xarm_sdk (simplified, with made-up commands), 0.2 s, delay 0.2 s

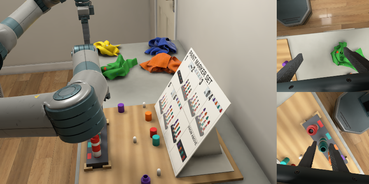R 458 -102 120, 0 0 -100, -72 70 0, 39. L 456 396 243, 0 0 -100, 0 100 0, 128. Camera 496 -974 746, 12 86 -50, 99 -16 -4
right.set_servo_cartesian([458.2, -102.2, 120.0, 179.9, 0.1, -134.3])
right.set_gripper_position(260)
left.set_servo_cartesian([456.1, 396.3, 243.3, 180.0, -0.1, -180.0])
left.set_gripper_position(850)

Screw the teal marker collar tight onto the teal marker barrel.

right.set_servo_cartesian([458.4, -101.5, 121.9, 179.8, 0.1, -105.3])
left.set_servo_cartesian([456.2, 396.3, 243.4, 179.9, -0.1, -180.0])
